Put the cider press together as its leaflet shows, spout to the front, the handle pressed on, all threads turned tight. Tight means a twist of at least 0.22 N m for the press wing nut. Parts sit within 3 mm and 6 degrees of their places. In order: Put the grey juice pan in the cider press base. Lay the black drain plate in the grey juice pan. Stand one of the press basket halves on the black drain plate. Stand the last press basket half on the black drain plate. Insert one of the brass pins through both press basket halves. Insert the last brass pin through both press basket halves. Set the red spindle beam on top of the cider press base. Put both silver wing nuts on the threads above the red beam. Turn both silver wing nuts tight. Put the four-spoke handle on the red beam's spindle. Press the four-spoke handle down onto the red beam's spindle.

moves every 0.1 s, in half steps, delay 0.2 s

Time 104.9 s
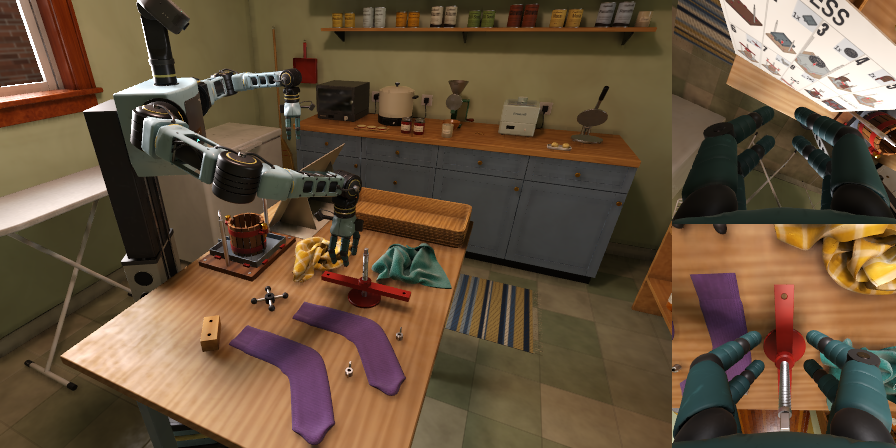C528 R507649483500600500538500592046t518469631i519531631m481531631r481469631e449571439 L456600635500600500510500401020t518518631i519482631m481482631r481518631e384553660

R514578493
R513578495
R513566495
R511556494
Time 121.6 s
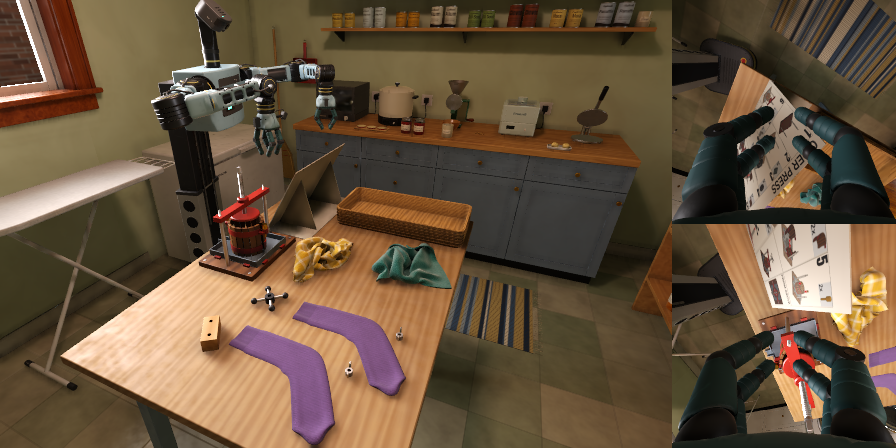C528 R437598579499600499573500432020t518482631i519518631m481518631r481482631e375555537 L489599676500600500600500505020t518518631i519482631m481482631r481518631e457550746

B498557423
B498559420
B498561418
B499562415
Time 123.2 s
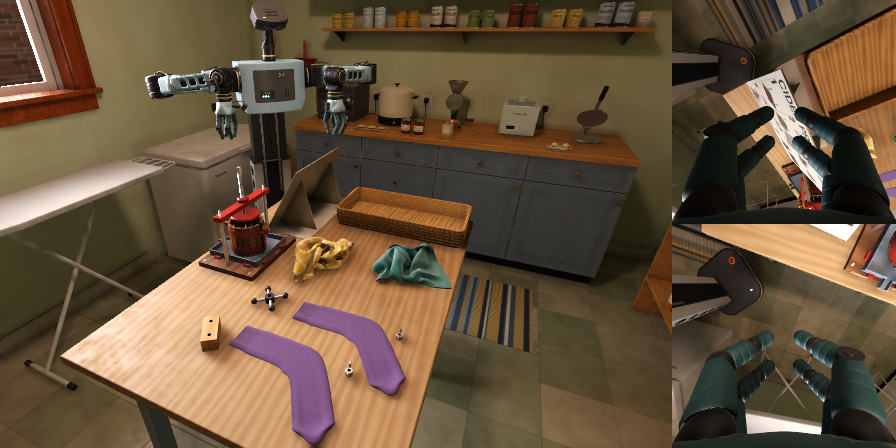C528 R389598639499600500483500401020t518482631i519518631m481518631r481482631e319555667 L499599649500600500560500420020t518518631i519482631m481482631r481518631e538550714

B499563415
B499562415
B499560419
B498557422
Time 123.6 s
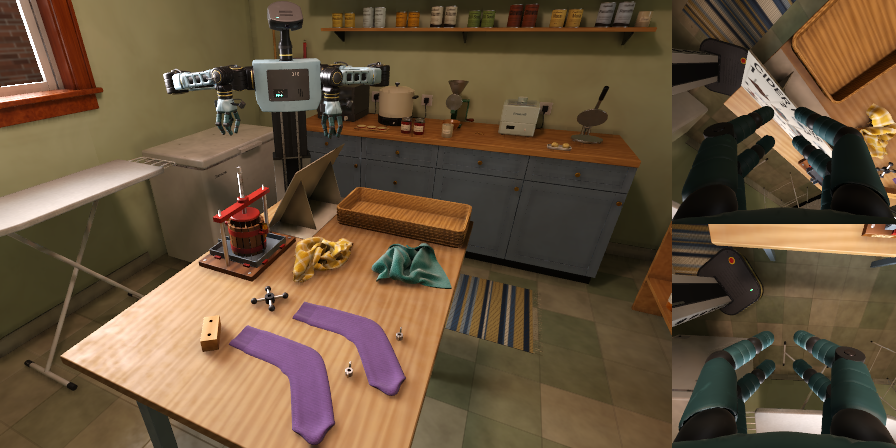C528 R386599657499600501460500409020t518482631i519518631m481518631r481482631e327555703 L495600640500600501538500408020t518518631i519482631m481482631r481518631e552550696

B498555426
B498552429
B498550432
B498547436
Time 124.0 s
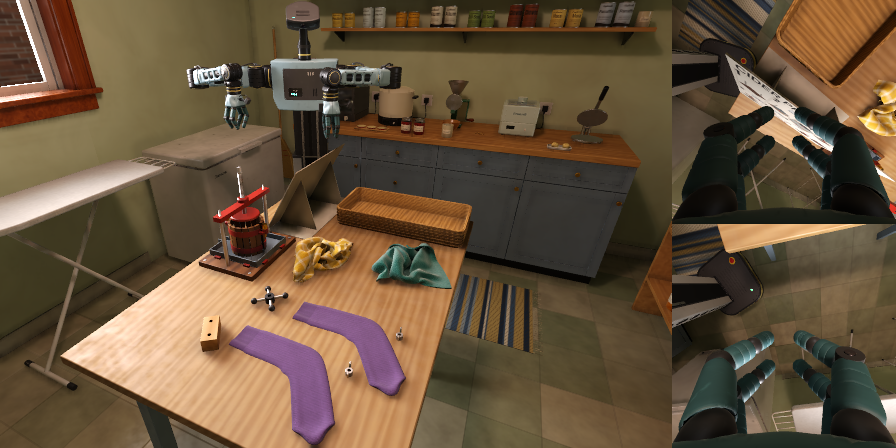C528 R391598678499600500439500421020t518482631i519518631m481518631r481482631e341555733 L493599636500600500515500401020t518518631i519482631m481482631r481518631e560550678

B498544441
B498540445
B498537449
B498535454
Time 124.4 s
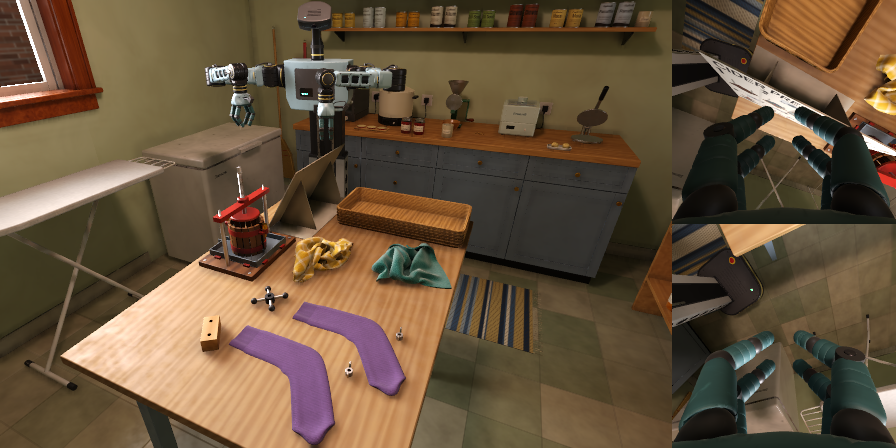C528 R396598690499600501427500432020t518482631i519518631m481518631r481482631e356555754 L490600631500600500499500400020t518518631i519482631m481482631r481518631e563550662

B498531459
B498526464
B498522469
B498518475
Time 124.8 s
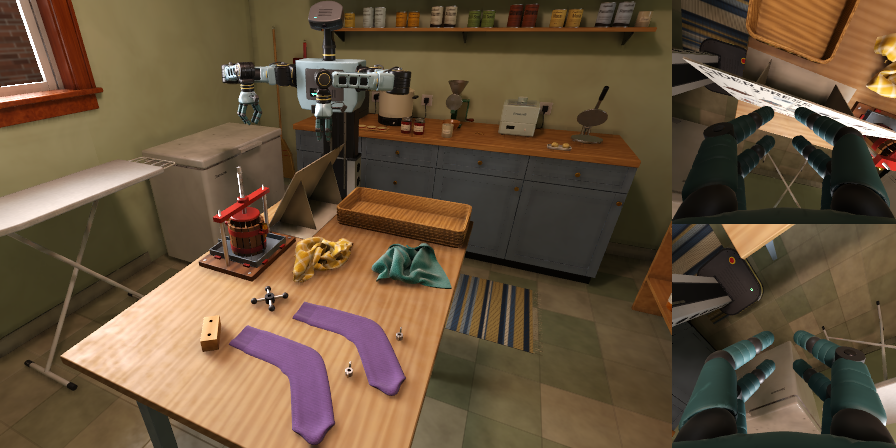C528 R401598699499600501419500441020t518482631i519518631m481518631r481482631e369555769 L487599630500600500487500401020t518518631i519482631m481482631r481518631e563549650

B499514481
B499510486
B500507491
hold
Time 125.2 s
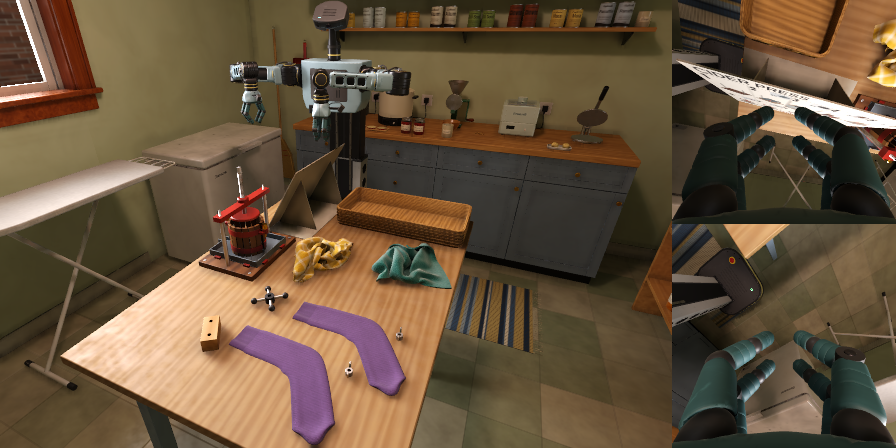C528 R403598702499600501416500445020t518482631i519518631m481518631r481482631e376555775 L485599628500600500482500402020t518518631i519482631m481482631r481518631e562549645

B500503499
B500506500
B501512500
B502516500
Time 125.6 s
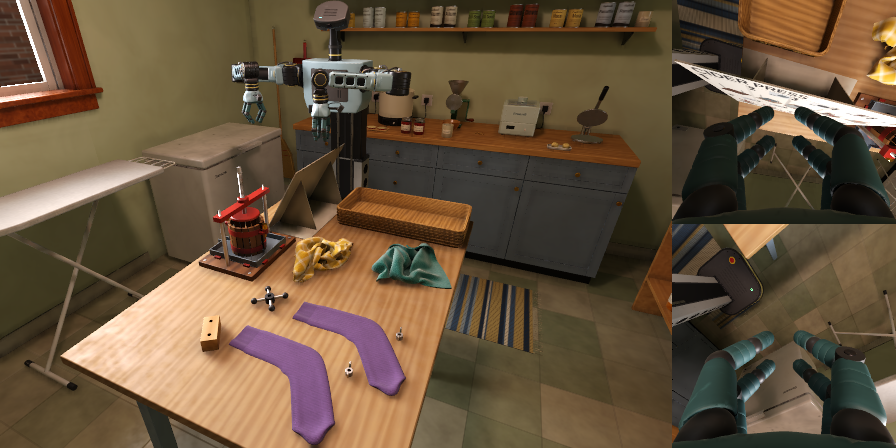C528 R403598702499600501416500445020t518482631i519518631m481518631r481482631e378555775 L485599628500600500481500402020t518518631i519482631m481482631r481518631e563549643

B502521500
B502526500
B502531500
B503534500
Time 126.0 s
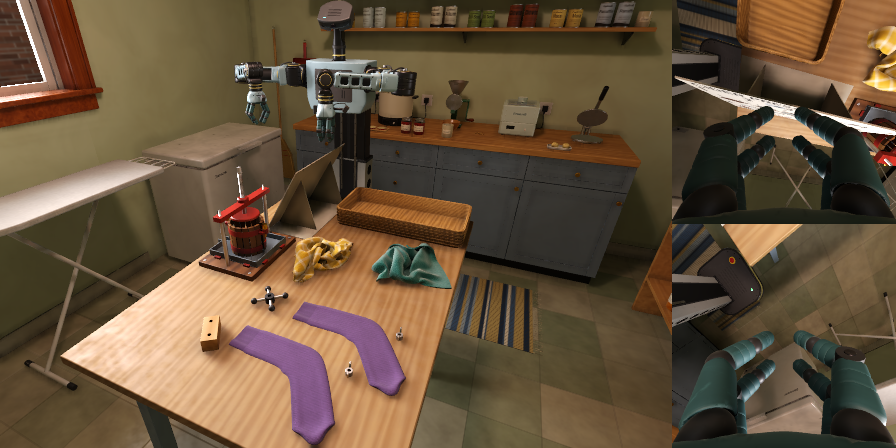C528 R411598698499600501416500445020t518482631i519518631m481518631r481482631e385555770 L493599624500600500482500402020t518518631i519482631m481482631r481518631e570549639

B503538500
B503542499
B504547499
B504551499
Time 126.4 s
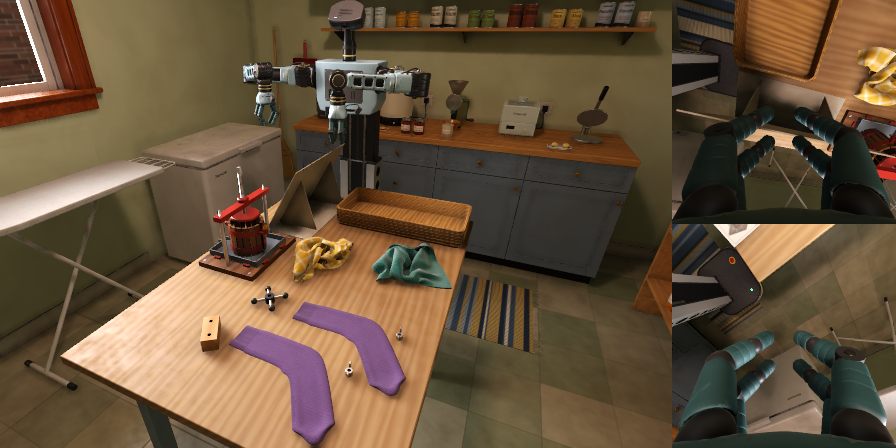C528 R424598690499600501416500445020t518482631i519518631m481518631r481482631e398555763 L505599616500600500481500402020t518518631i519482631m481482631r481518631e583549631

B505554500
B505557500
B505560500
B505563499
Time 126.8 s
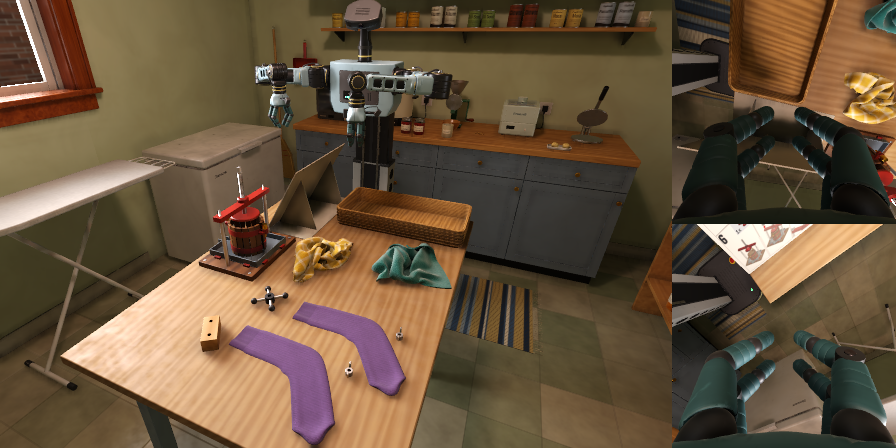C528 R445598677499600501416500446020t518482631i519518631m481518631r481482631e417555752 L527599603500600500481500402020t518518631i519482631m481482631r481518631e602549620

B505565499
B505568499
B505570500
B506572500
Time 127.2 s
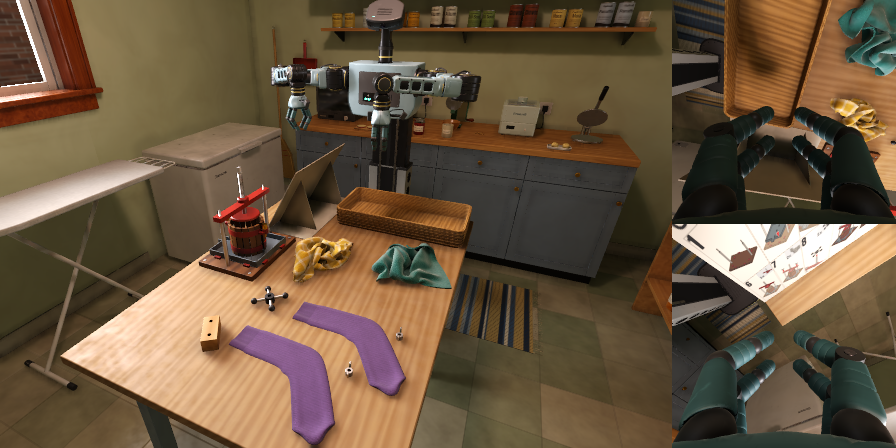C528 R465598665499600501416500446020t518482631i519518631m481518631r481482631e440555739 L547599591500600500481500402020t518518631i519482631m481482631r481518631e624549606

B507573499
B507574499
B506575499
B506576499
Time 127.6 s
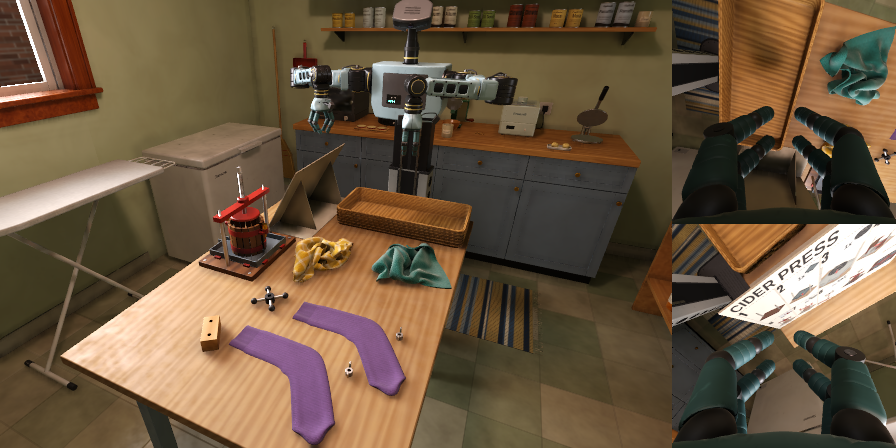C528 R491598650499600501416500446020t518482631i519518631m481518631r481482631e465555723 L572599575500600500481500402020t518518631i519482631m481482631r481518631e649549590

B506577499
B506577499
B506576500
B506575500
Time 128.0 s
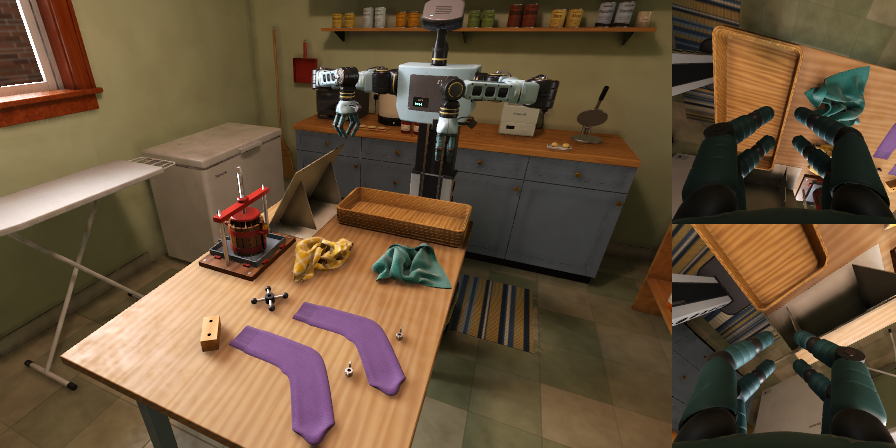C528 R521598632499600501416500446020t518482631i519518631m481518631r481482631e492555707 L602599557500600500481500402020t518518631i519482631m481482631r481518631e676549574

B506575500
B506574499
B506572499
B506570499
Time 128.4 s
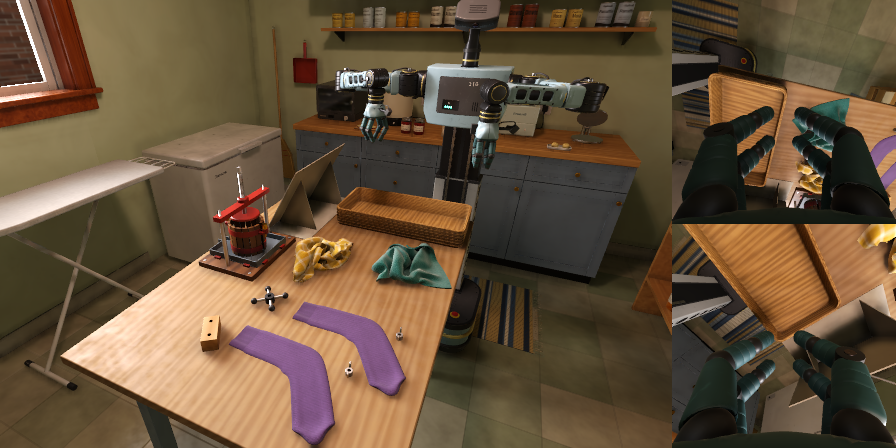C528 R547598616499600501416500446020t518482631i519518631m481518631r481482631e519555691 L628599541500600500480500402020t518518631i519482631m481482631r481518631e702549558

B506568499
B506566499
B505564499
B505561500
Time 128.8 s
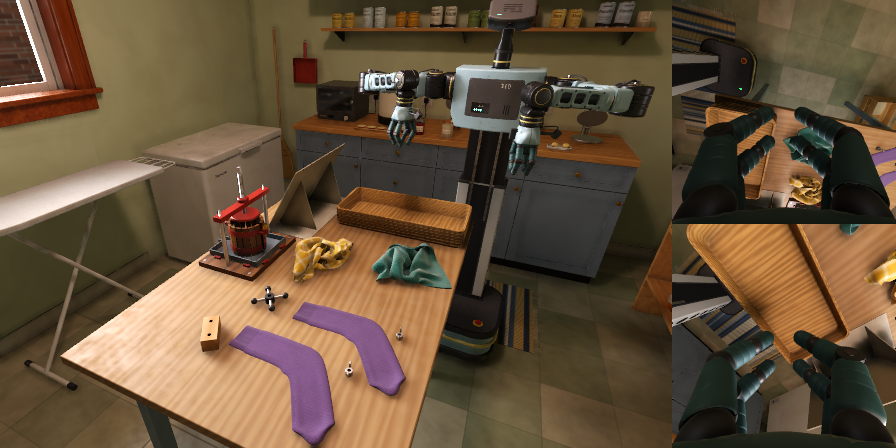C528 R570598601499600501416500446020t518482631i519518631m481518631r481482631e543555677 L651599527500600500480500402020t518518631i519482631m481482631r481518631e726549543

B505558500
B504555500
B504551499
B504547499
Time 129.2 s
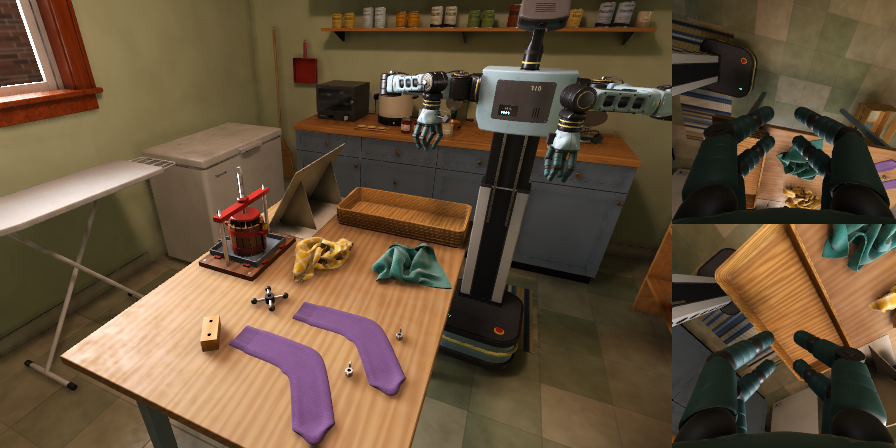C528 R591598589499600501415500447020t518482631i519518631m481518631r481482631e563555664 L671599514500600500480500402020t518518631i519482631m481482631r481518631e746549530

B504543499
B503540500
B503536500
B503531500
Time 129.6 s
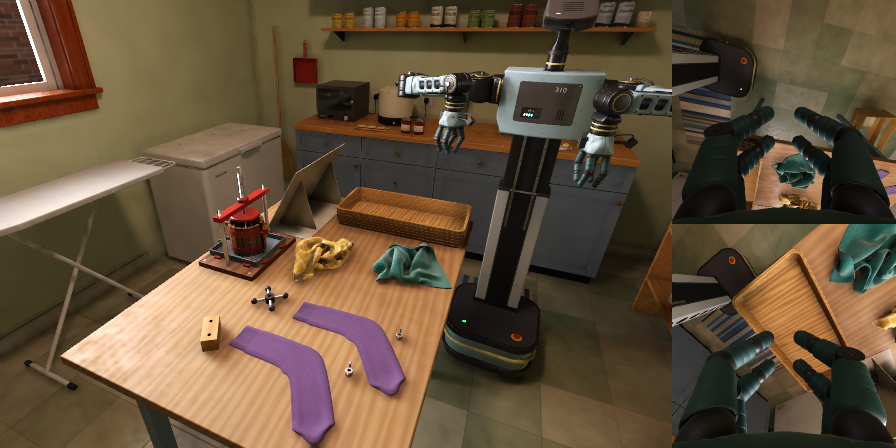C528 R604598581499600501415500447020t518482631i519518631m481518631r481482631e579555655 L684599506500600500480500402020t518518631i519482631m481482631r481518631e762549520

B502526500
B501522500
B501518500
B501513499
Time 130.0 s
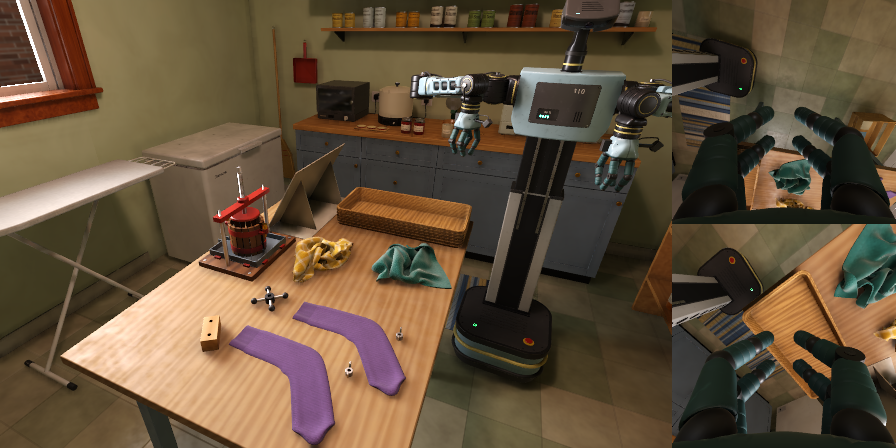C528 R613598575499600501415500447020t518482631i519518631m481518631r481482631e589555649 L694599500500600500480500402020t518518631i519482631m481482631r481518631e771549514

B501508500
hold
hold
hold
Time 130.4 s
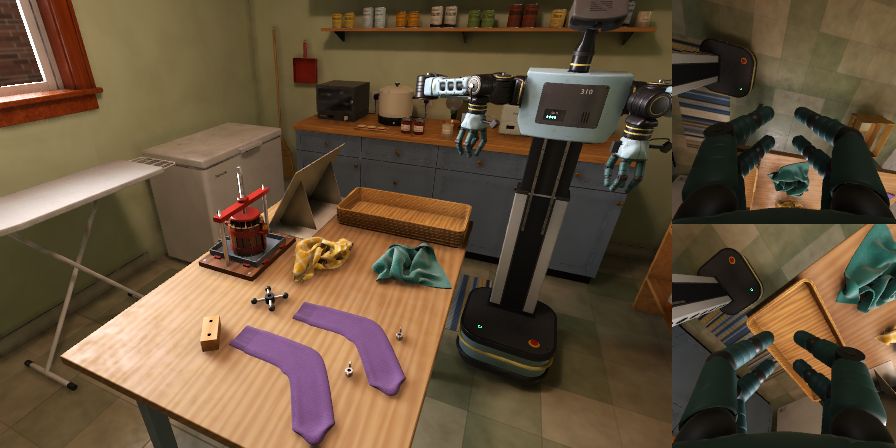C528 R617598573499600501415500447020t518482631i519518631m481518631r481482631e592555647 L698599498500600500480500402020t518518631i519482631m481482631r481518631e775549512

hold
hold
hold
hold
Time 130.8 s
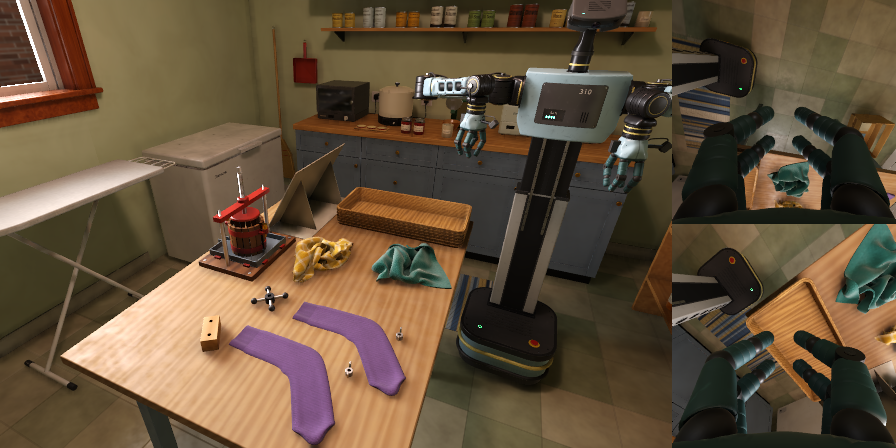C528 R616598574499600501415500447020t518482631i519518631m481518631r481482631e592555647 L697599498500600500480500402020t518518631i519482631m481482631r481518631e775549512

hold
hold
R503502503
B501502498
B504505495
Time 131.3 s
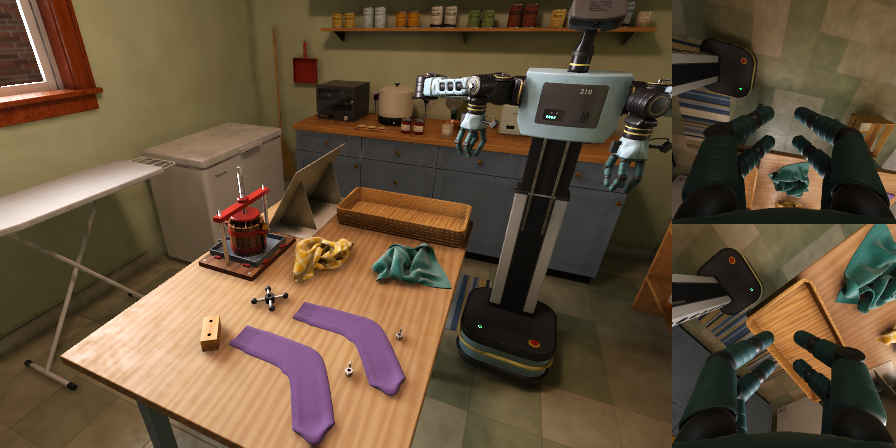C528 R616598573499600501415500447020t518482631i519518631m481518631r481482631e592555647 L697599498500600500480500402020t518518631i519482631m481482631r481518631e775549512

L506502502 B508508491
B511512487
B514516483
B517520480
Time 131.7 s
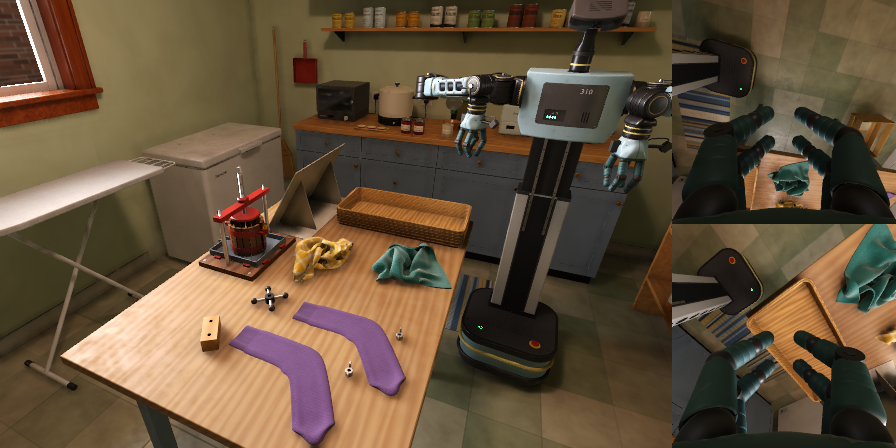C528 R617598573499600501414500448020t518482631i519518631m481518631r481482631e594555646 L696599496500600500478500402020t518518631i519482631m481482631r481518631e773549507

B520522476
B523525473
B526529469
B529532466
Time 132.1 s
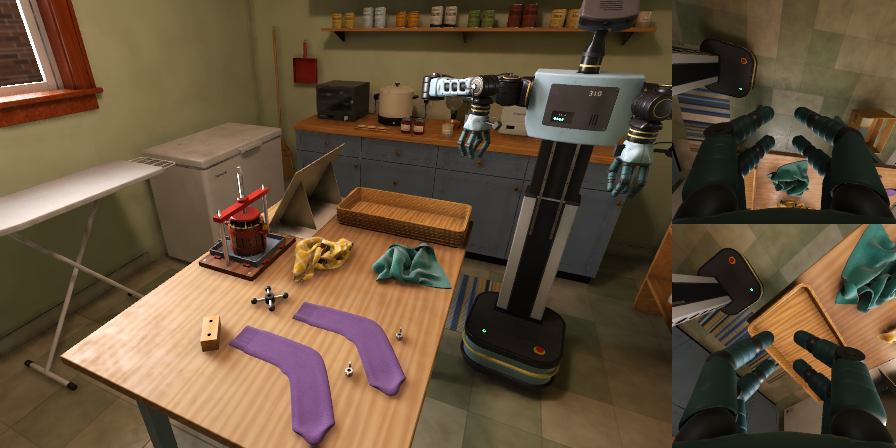C528 R620597568498600501411499454020t518482631i519518631m481518631r481482631e599555643 L694599486499600500471500404020t518518631i519482631m481482631r481518631e769549493

B532535462
R497502503 B535537459
B538540456
B540543454
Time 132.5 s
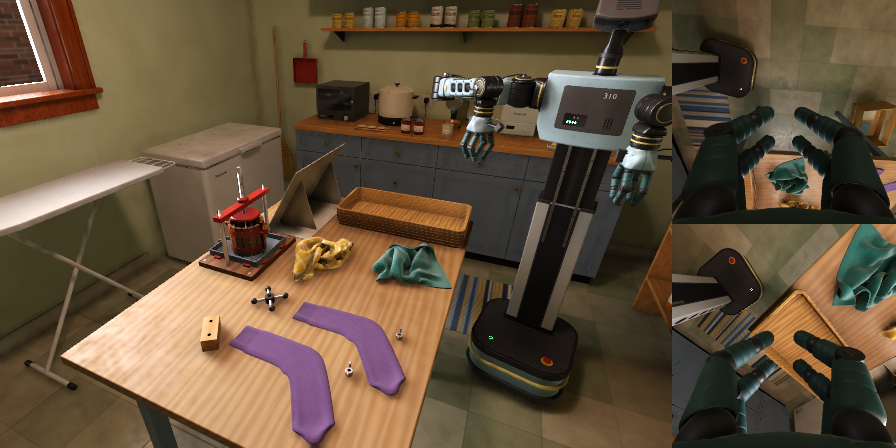C528 R618599562500600501407500463020t518482631i519518631m481518631r481482631e609555637 L685600473500600500463500407020t518518631i519482631m481482631r481518631e760549471

B541545451
B544547449
B546549447
B549551445
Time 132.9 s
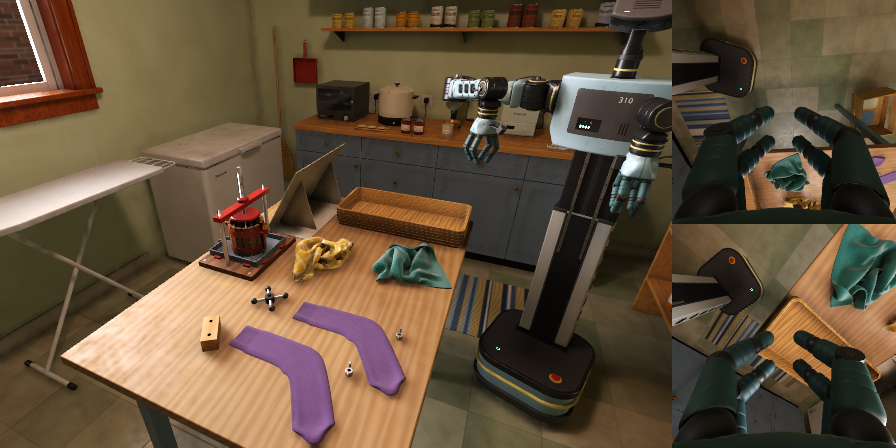C528 R620598555499600501403500475020t518482631i519518631m481518631r481482631e618555627 L674599458500600500451500413020t518518631i519482631m481482631r481518631e747550443

B550552442
B552554441
B552555440
B553556439
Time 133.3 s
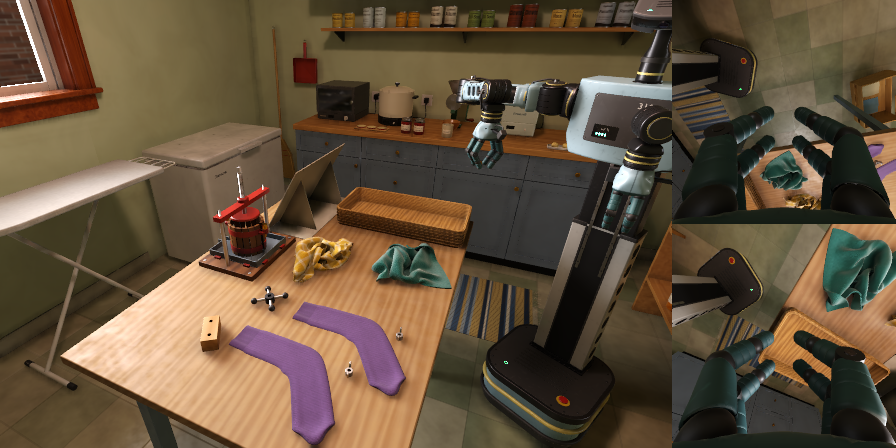C528 R618599542500600502400500491020t518482631i519518631m481518631r481482631e629555615 L656600438500600500438500422020t518518631i519482631m481482631r481518631e726550413

B554556437
B555557436
B556558436
B556558436
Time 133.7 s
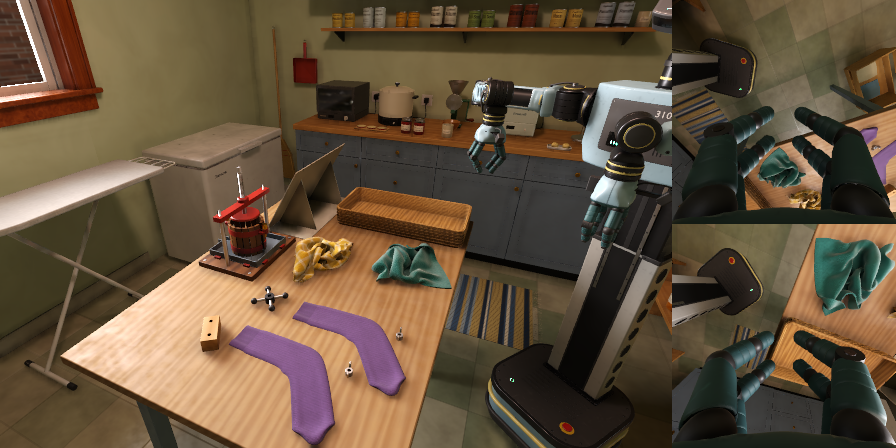C528 R615598531500600501400500509020t518482631i519518631m481518631r481482631e639555601 L634599423500600500425500434020t518518631i519482631m481482631r481518631e698550385

B556558436
B555557437
B555557437
B554557438
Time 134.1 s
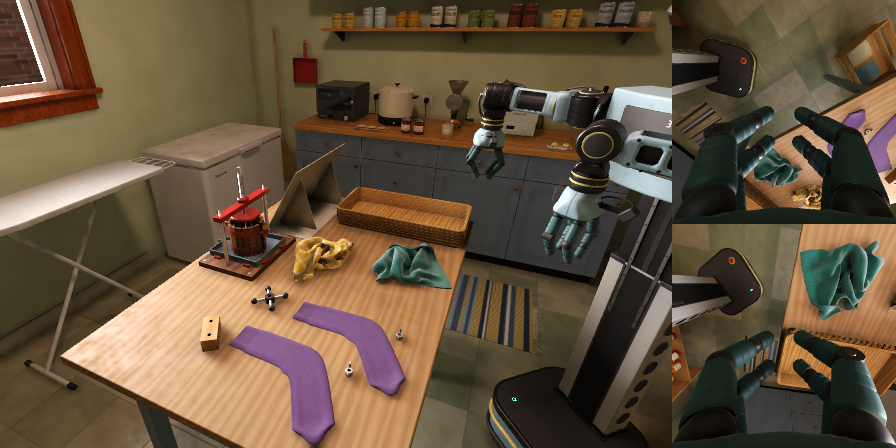C528 R610598520500600501404500527020t518482631i519518631m481518631r481482631e646555585 L609600410500600500414500449020t518518631i519482631m481482631r481518631e665550361

B554556438
B553555440
B551553441
B549552443
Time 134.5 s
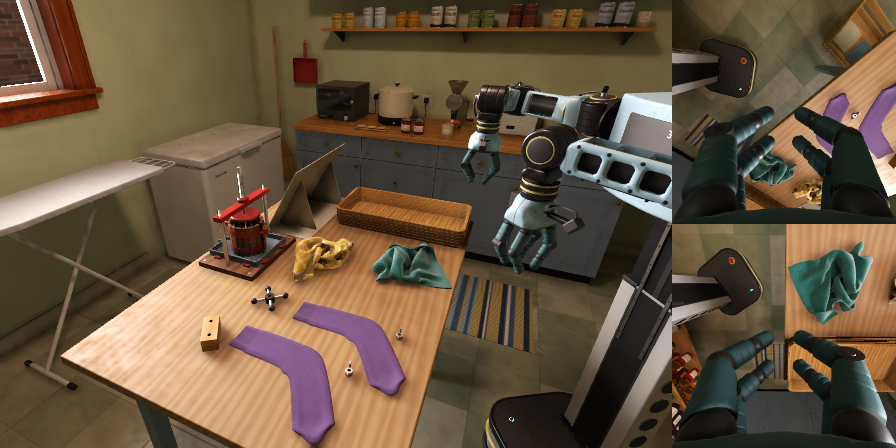C528 R603598511500600501410500543020t518482631i519518631m481518631r481482631e649555568 L582600402500600500406500465020t518518631i519482631m481482631r481518631e629550344

B548551444
B547549447
B544547449
B542544451
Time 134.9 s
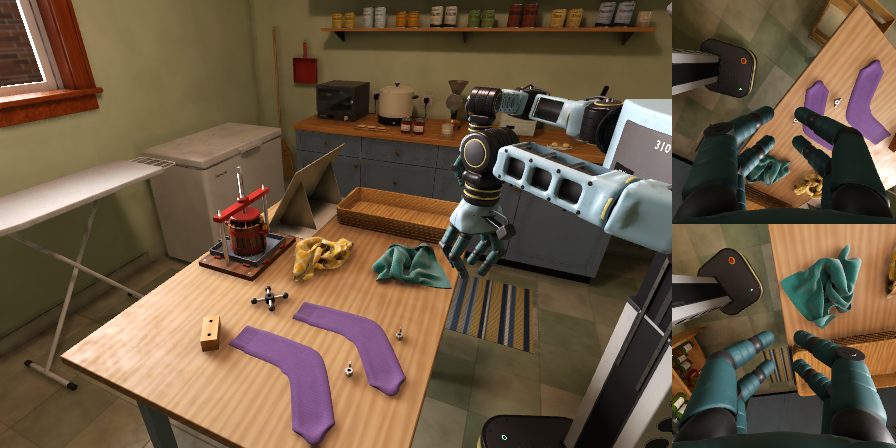C528 R594598502501600501419500559020t518482631i519518631m481518631r481482631e650555552 L555600399500600500402500482020t518518631i519482631m481482631r481518631e595550335

B539542453
B537540457
B534538460
B532535463
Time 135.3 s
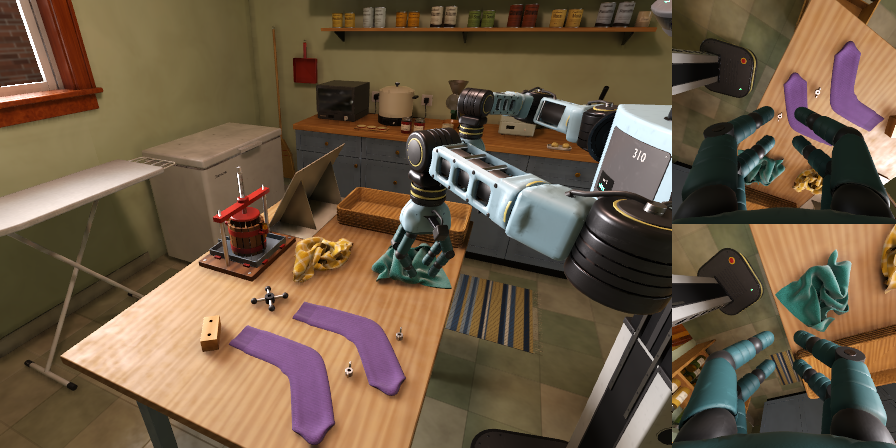C528 R588598498501600501427500568020t518482631i519518631m481518631r481482631e649555539 L536600400500600500400500494020t518518631i519482631m481482631r481518631e565550331

B529532466
B526529469
B523525472
B520522476
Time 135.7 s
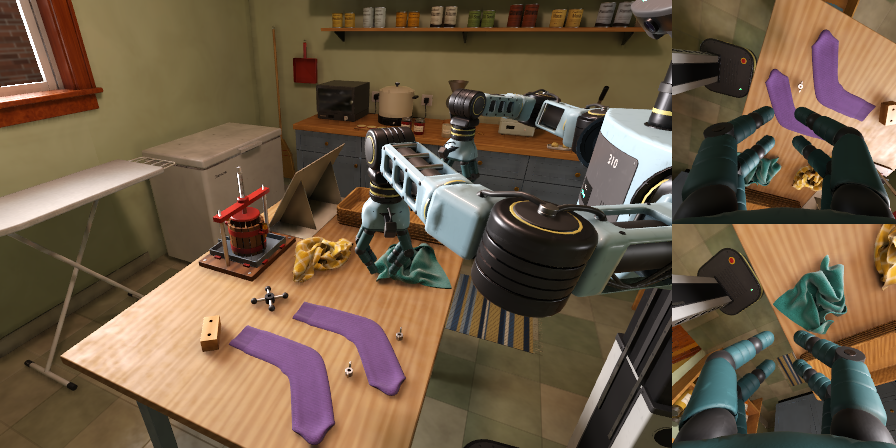C528 R581598494501600501435500576020t518482631i519518631m481518631r481482631e647555530 L518600403500600500400500505020t518518631i519482631m481482631r481518631e543550331

B517519480
B514516484
B511512487
B507508491
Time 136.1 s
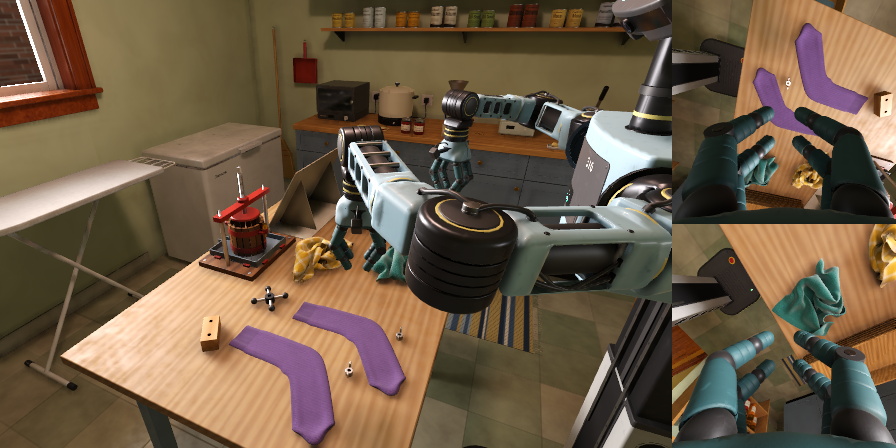C528 R577599493501600501439500579020t518482631i519518631m481518631r481482631e646555524 L510600405500600500401500511020t518518631i519482631m481482631r481518631e529550332

B504505495
hold
hold
hold
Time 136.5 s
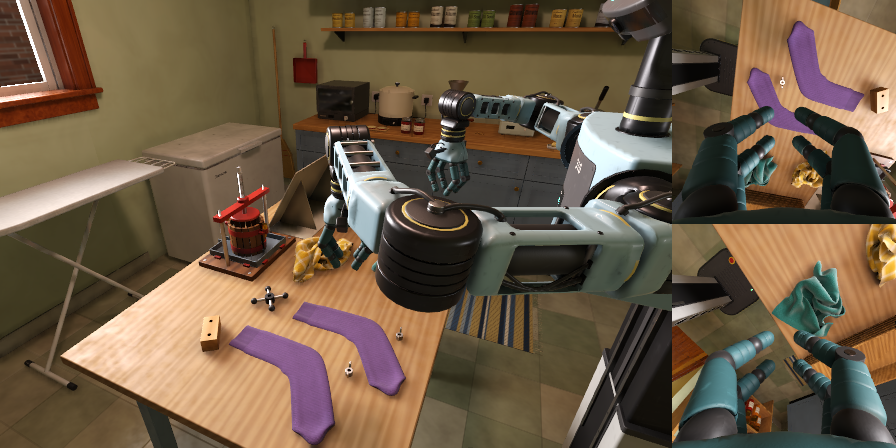C528 R576599492501600501441500581020t518482631i519518631m481518631r481482631e645555522 L507600406500600500401500513020t518518631i519482631m481482631r481518631e526550332

hold
hold
L501528498
L503558497
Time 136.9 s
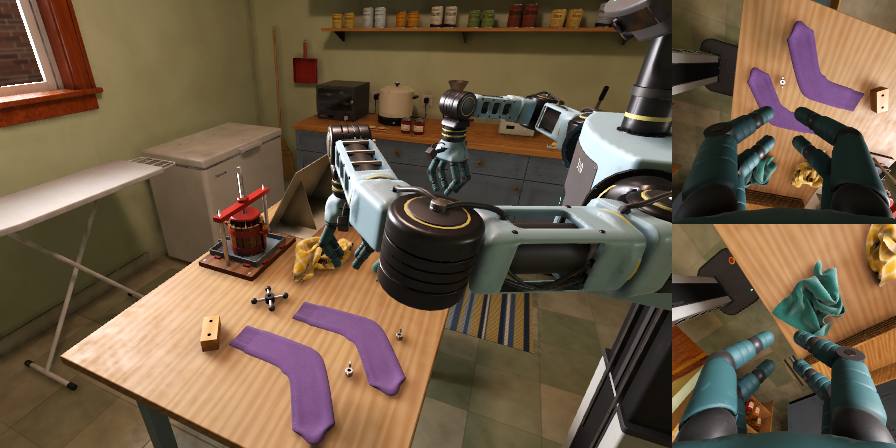C528 R576599493501600501441500581020t518482631i519518631m481518631r481482631e645555522 L507600406500600500401500513020t518518631i519482631m481482631r481518631e526550332

L506598496
L508624497
L508644497
L507650499
